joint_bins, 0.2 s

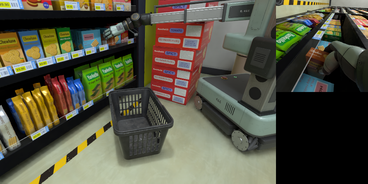R joints -63 85 192 190 45 -27 -120, 456 888 550, 64 58 -50, -67 74 0, 37, tips 16 19 124, 21 71 125, 4 71 125, -13 71 122. Torso joints 220. Camera -718 933 707, 87 -19 -46, -22 -98 0

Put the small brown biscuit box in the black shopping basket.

128 132 126 126 126 128 129 58 128 128 128 128 128 128 128 128 128 128 127 128 128
